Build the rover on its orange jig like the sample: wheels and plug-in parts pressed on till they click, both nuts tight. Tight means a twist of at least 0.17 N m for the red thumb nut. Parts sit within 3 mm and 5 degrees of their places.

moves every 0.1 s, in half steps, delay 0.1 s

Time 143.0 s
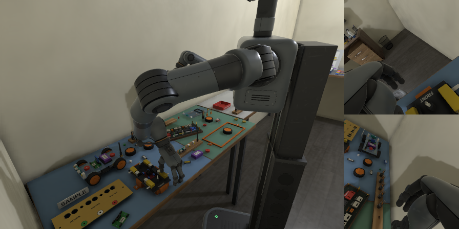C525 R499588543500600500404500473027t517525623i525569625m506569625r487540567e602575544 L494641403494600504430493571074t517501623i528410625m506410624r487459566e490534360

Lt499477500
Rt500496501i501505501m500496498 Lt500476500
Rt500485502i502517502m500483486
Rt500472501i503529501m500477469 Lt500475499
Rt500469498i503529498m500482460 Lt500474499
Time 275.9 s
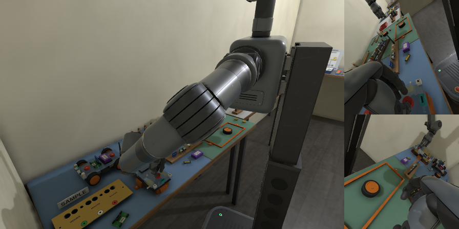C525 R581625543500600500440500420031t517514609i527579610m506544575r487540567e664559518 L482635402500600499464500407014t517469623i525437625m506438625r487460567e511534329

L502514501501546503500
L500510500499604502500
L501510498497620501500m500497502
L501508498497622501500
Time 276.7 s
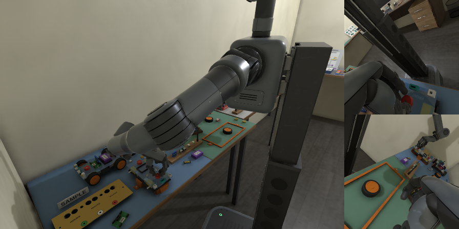C525 R581625543500600500440500420031t517514609i527579610m506544575r487540567e664559518 L482636402499600500400499500013t517469624i525437625m506442623r487460567e498547342

L502506501497622501500m500490505
L504506500497622501500m500489505
L504506500499622502500m500489505
L504506500499622502500m500488505
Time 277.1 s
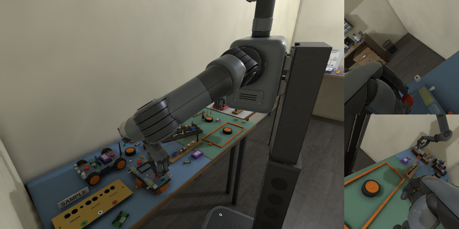C525 R581625543500600500440500420031t517514609i527579610m506544575r487540567e664559518 L482636403499600500436499577013t517469624i525437625m506441623r487460567e491549352

L506504499497620501500i500501500m500488505
L504494498498552499500m500488505
L500480496498458499500m500488505
L498480496500400500500m500501499
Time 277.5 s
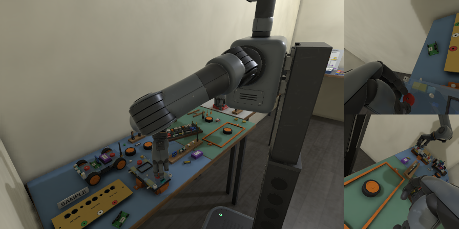C525 R581625543500600500440500420031t517514609i527579610m506544575r487540567e664559518 L483635403499600500483500599018t517468624i525438625m506431628r487460567e488546354

L497490498501384498500m500507497
L498498499501384498500m500508497
L499500497503384499500
L500502496502382501500m500502499e530482455
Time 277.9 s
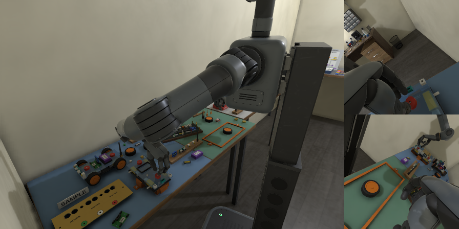C525 R580625543500600500440500420031t517514609i527579610m506544575r487540567e664559518 L482633403500600500415500553014t517468624i525438625m506437625r487460567e491547350

L500502496502382501500
L499502497503382499500
L499502497503382499500
L501502498503384499500
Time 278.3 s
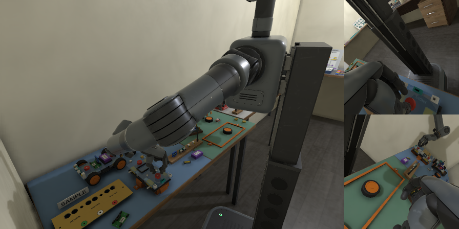C525 R580625543500600500440500420031t517514609i527579610m506544575r487540567e664559518 L482633402500600499405500468014t517468624i525438625m506438625r487460567e499543340

L501502498502384501500
L503512499502382501500
L503528499502386501500
L502528497502452501500
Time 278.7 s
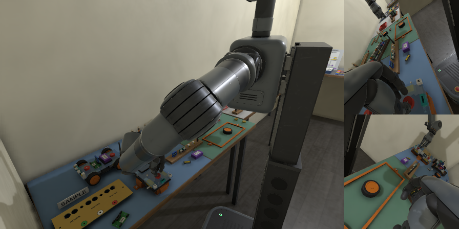C525 R581625543500600500440500420031t517514609i527579610m506544575r487540567e664559518 L482635402500600499464499407014t517468624i525438625m506438625r487460567e509533329

L501512498501546503500
L501510498501604503500
L500510500499620502500
L501508498497622501500m500497502
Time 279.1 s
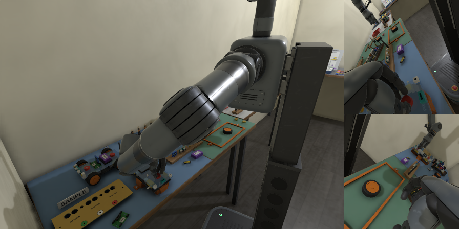C525 R581625543500600500440500420031t517514609i527579610m506544575r487540567e664559518 L482636402500600501436500423013t517468624i525438625m506440623r487460567e508536330

L503508499496622502500m500496503
L503508499496622502500
L500506500497622501500t499500499m500495504
L500506500497622501500m500494504
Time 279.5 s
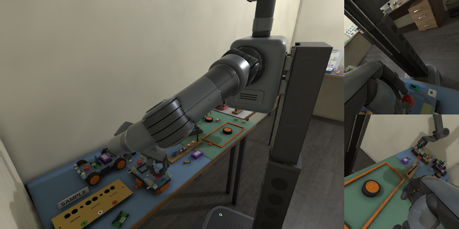C525 R581625543500600500440500420031t517514609i527579610m506544575r487540567e664559518 L482636402499600500400499500012t517468624i525438625m506441623r487460567e498546342

L502506501497622501500m500493504
L503506499497622501500m500492504
L503506499499622502500m500491504
L503506499499622502500t500500501m500490504
